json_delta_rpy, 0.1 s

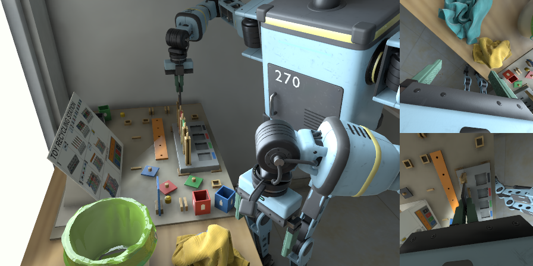R 201 -488 237, 0 0 -100, -86 51 0, 5. L 535 227 269, 0 0 -100, 0 -100 0, 110. Base. Camera 908 465 771, -55 -64 -54, -76 65 1

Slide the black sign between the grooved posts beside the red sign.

{"right": {"position": {"x": 0.0, "y": 0.0, "z": -16.5}, "grip": 0.00}}
